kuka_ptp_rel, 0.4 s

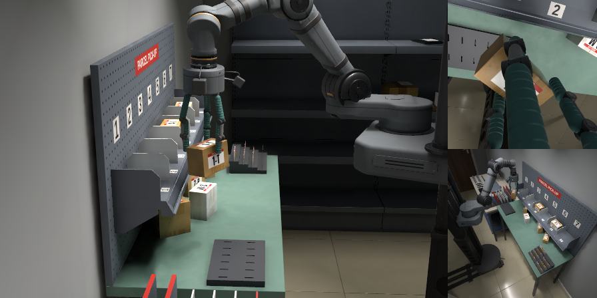R joints -13 -35 31 80 -26 82 -53, 495 328 289, 3 -3 -100, 98 -21 4, 77. Torso joints 827. Camera -175 1602 706, 42 -86 -29, -90 -43 -1

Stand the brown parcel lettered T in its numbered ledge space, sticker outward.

PTP_REL {A1 -8.80, A2 5.67, A3 9.91, A4 -20.21, A5 -3.10, A6 4.24, A7 -20.94}
GRIP(71.9)
